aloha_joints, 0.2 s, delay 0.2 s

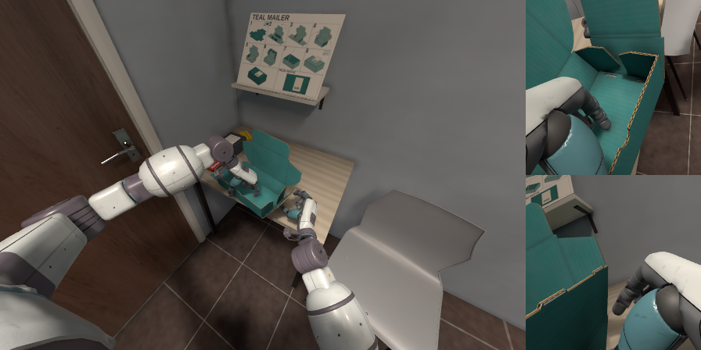R joints 26 14 -34 112 -38 -33 105, 679 52 837, 62 65 -43, 78 -51 37, 37, tips 27 17 154, 21 95 155, 9 54 93. L joints 62 51 -44 102 72 -74 -29, 668 264 815, -8 19 -98, -42 88 21, 60, tips 22 -4 153, 21 -115 155, 9 -54 91. Torso joints 461. Base. Head 18 44. Camera 205 26 1424, 69 22 -69, 30 -95 0
[1.086, 0.887, -0.763, 1.780, 1.251, -1.296, -0.511, 0.50, 0.022, -0.004, 0.153, 0.021, -0.115, 0.155, 0.009, -0.054, 0.091, 0.450, 0.243, -0.594, 1.960, -0.669, -0.583, 1.834, 0.31, 0.027, 0.017, 0.154, 0.021, 0.095, 0.155, 0.009, 0.054, 0.093, 0.461, 0.000, 0.000, 0.000, 0.306, 0.764]

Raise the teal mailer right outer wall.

[1.099, 0.879, -0.778, 1.772, 1.239, -1.320, -0.506, 0.50, 0.021, -0.004, 0.153, 0.021, -0.114, 0.155, 0.009, -0.054, 0.091, 0.443, 0.236, -0.589, 1.956, -0.678, -0.583, 1.839, 0.29, 0.023, 0.021, 0.154, 0.021, 0.095, 0.154, 0.009, 0.054, 0.093, 0.462, 0.000, 0.000, -0.001, 0.306, 0.764]
